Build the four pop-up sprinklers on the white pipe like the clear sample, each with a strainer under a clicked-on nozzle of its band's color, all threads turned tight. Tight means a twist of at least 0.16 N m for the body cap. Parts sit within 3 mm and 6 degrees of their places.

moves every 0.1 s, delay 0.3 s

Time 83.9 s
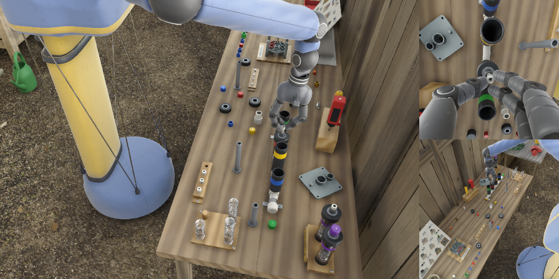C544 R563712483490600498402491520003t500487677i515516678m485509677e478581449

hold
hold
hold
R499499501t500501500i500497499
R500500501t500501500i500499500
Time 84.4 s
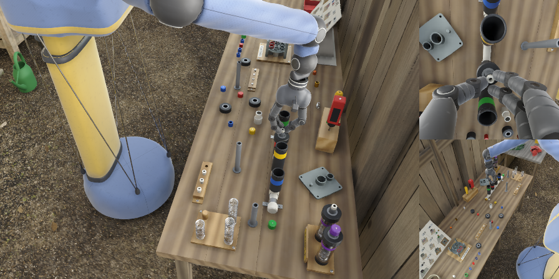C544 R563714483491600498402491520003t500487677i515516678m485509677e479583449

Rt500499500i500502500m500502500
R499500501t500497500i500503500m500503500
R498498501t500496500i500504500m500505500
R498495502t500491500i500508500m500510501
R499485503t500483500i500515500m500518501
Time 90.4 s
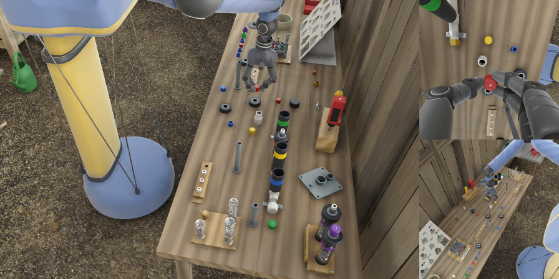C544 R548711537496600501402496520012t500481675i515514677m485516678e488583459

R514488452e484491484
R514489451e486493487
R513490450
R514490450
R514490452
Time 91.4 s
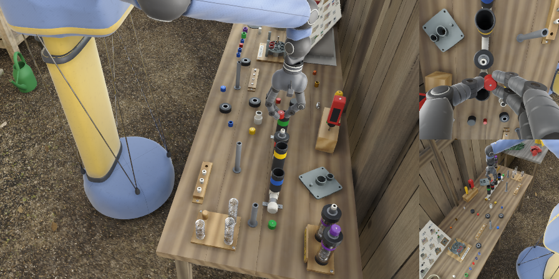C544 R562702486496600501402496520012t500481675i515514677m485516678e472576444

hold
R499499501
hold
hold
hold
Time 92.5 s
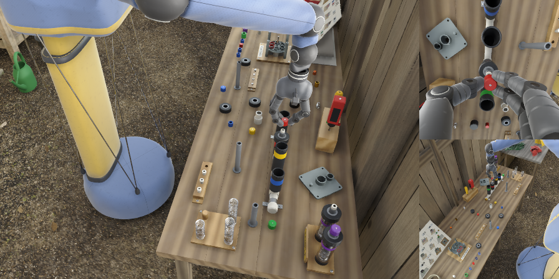C544 R563705481494600504402494520011t500481675i515514677m485516678e473579444

R499508502
R499509501
R499509501
R499511501
R499514501
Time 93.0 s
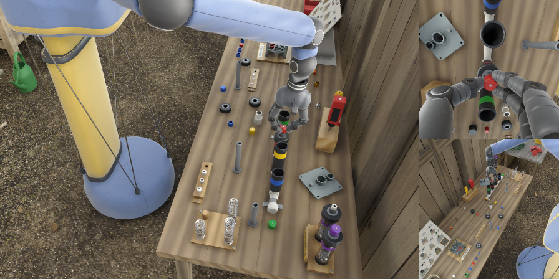C544 R563713481494600505402493520011t500481675i515514677m485516678e474583444

R498515501m500473488
R498514501
R498510501
hold
hold
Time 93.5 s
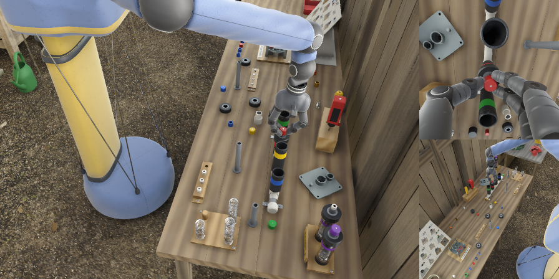C544 R563715481494600505402493520011t500482675i515514676m485517678e475584445

R498504501t500526488i500480492m500476490
R498499501t500520491i500484494m500480492e500499499
R498496502t500515494i500489496m500485494e500495499
R498494502t500510497i500493497m500489496e500496499
Rt500506498i500496498m500492497e501501501
Rt500505499i500497499m500494498
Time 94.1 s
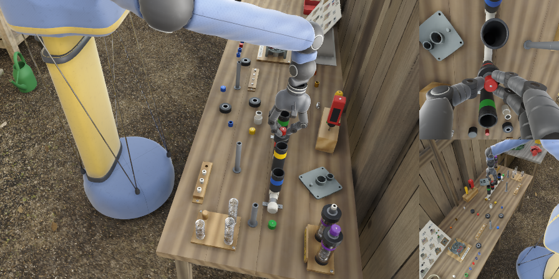C544 R563715481494600505402493520011t500482675i515514677m485517678e474583445

Rt500504499i500498500m500495499
Rt500503499m500496499
Rt500502499i500499499m500497499
Rt500501499i500499499m500499499
R499499501t500499500i500501500m500501500
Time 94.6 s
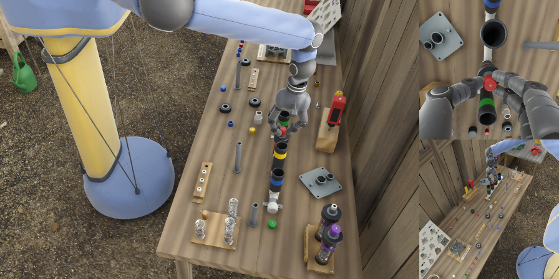C544 R563714481494600505402493520014t500480676i515515678m485518679e474583444

R499500501t500498500i500502500m500502500
R499498501t500497500i500504500m500503500
R499486501t500496500i500505500m500504500
R497474498t500495500i500508500m500506499
R491471484500505500500t500497500
R485475468499510500500
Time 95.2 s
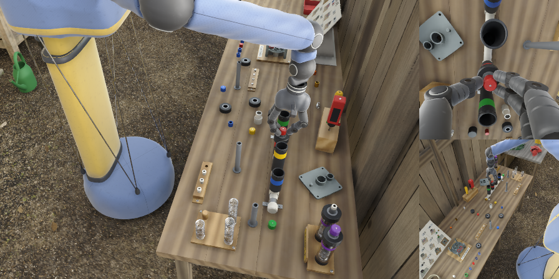C544 R563714481494600505402493520020t500477676i515518678m485521679e474582444

R481486457499513500500m500501500e474496480
R479499454499514500500e473502480
R479507453499514500500e475507482
R480510453499514500500e477509484
R480512454499514500500
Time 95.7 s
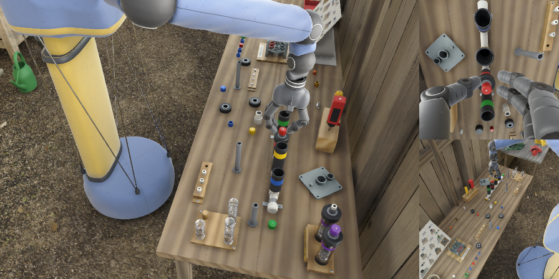C544 R557703466495600505406494534030t500473676i515525678m485526678e461578435

R479514455499513500500
R480515455498513500500
R481515455498514500500
R480517456499514500500
R480517456499513499500
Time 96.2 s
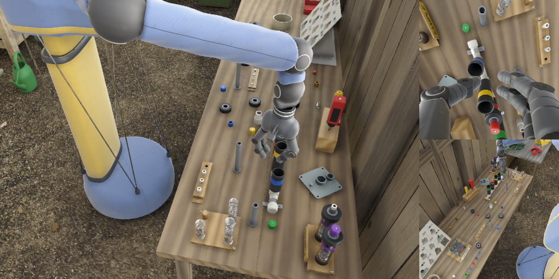C544 R546710441496600504418494557030t500473676i515525678m485526678e448583427

R483515462499511499500e489508495
R486512470499509500500
R491507479499506500500
R492506486499504500500
R495502493
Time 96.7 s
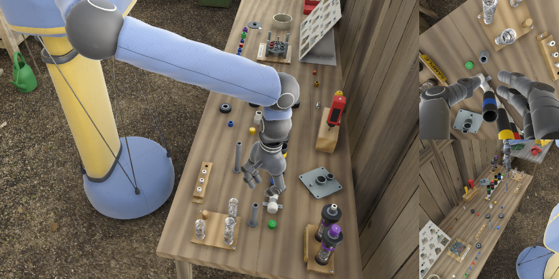C544 R537720418497600504433495574030t500473676i515525678m485526678e439587423

hold
hold
R500498502500501500500
hold
hold
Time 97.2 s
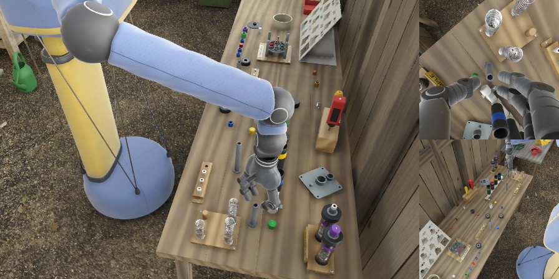C544 R534722412497600504437495578030t500473676i515525678m485526678e438588422

R498505500t500503500i500497500m500496500
R498512499i500496500m500495500
R498514500t500503500
R499511501t500503500i500496500m500495500
R499509501t500503500i500496500m500495500
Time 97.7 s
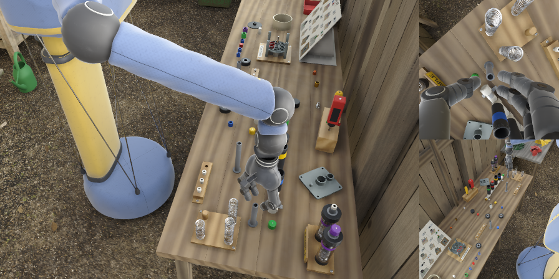C544 R534724412497600504438495578027t500475676i515524678m485524678e439590422

R499506501t500503500i500496500m500495500
R499502501t500503500i500496500m500495500
R499499501t500503501i500496500m500495500
Rt500503501i500496500m500495500
Rt500504500i500496500m500495500
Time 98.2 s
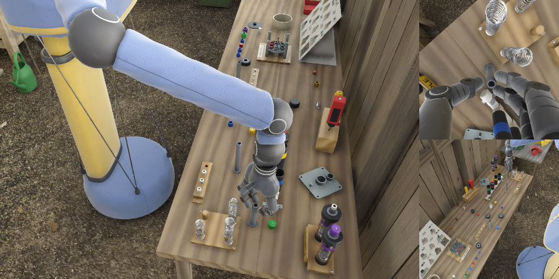C544 R534730412497600504438495578016t500479676i515518678m485517678e440592423

R499497502t500505500i500496500m500495500
R499491502t500501500i500499500m500499500
R500483502500499500500t500505498i500497498m500497498
R501473504500497500500t500509496i500493497m500494497
R504464509500495500500t500512495i500491497m500492496
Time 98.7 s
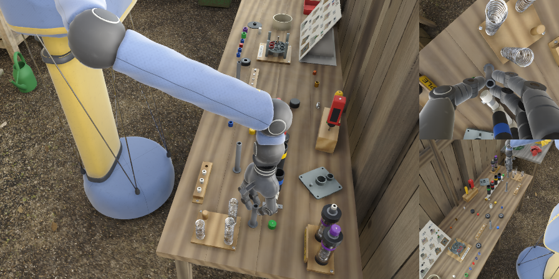C544 R534730412497600504438495578008t500483677i515514678m485512679e440592423

R509456515499491500500i500492497e506481502
R513452521500487500500i500491497m500492497e511478505
R517453526500484501500e516478508
R520457529500481501500i500490496m500493498
R523463533499477501500
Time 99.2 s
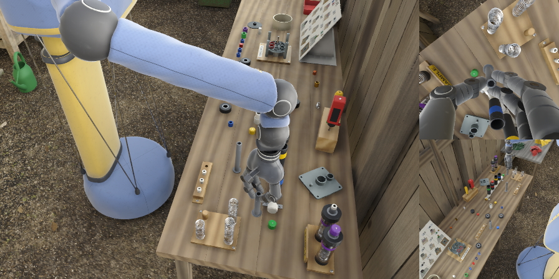C544 R537713416498600503430496571005t500485676i515514678m485510677e439583422

R525467535500476500500
R523480534500477501500
R520491529500480501500
R515500523500485500500
R509504515500490500500
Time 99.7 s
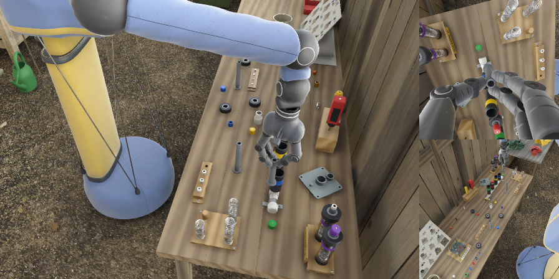C544 R548695430497600502410496543004t500485676i515514678m485509678e447574427

R502503507
R500500503
hold
hold
hold
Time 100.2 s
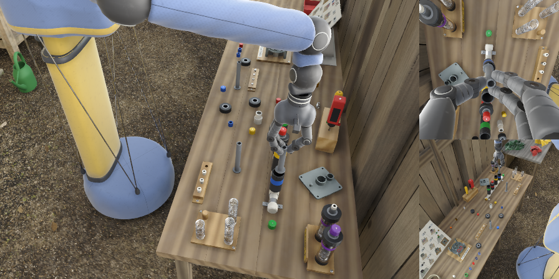C544 R555695440495600501402495520004t500485676i515514678m485509678e456573432

hold
R498501503
R497504504500500501500
R497505503
R498505502
R498505501
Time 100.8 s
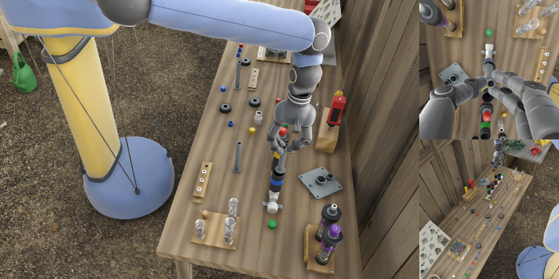C544 R555695440495600501402495520004t500485676i515514678m485509678e456574432

R499506501
R499510501e507505504
R499515502
R499521502
R499526501
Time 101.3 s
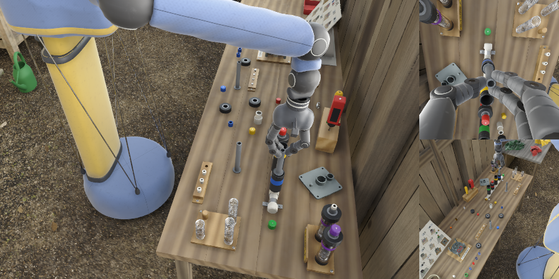C544 R555700441494600501402494520004t500485676i515514678m485509678e457575433

R499528500
R500526501
R499519502
R499509502
R499502502
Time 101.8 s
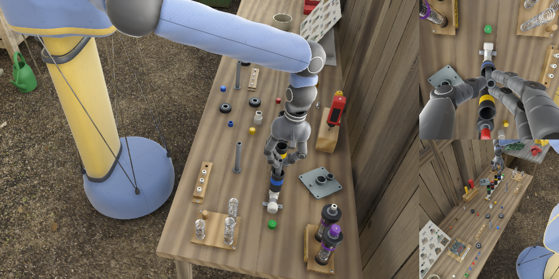C544 R555713440494600501402494520004t500485676i515514678m485509678e460582434

hold
R499499501
hold
Rt500508497i500492497m500495498
R499498501t500503499i500497499m500498499
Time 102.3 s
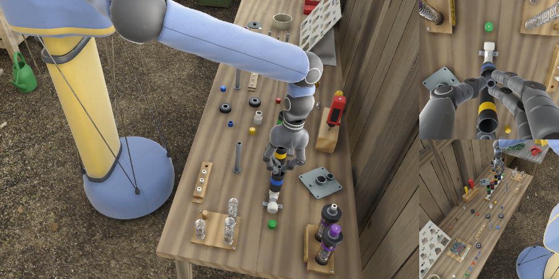C544 R555718441494600501402494520004t500485676i515514678m485509678e460584434

R498497501t500499500i500501500m500501500
Rt500498500i500502500m500502500
R499495502t500497500i500503500m500503500
R498486501t500496500i500504500m500504500
R495476499500501500500t500488500i500513500m500518500
R482470490500503500500t500486500i500516500m500520500
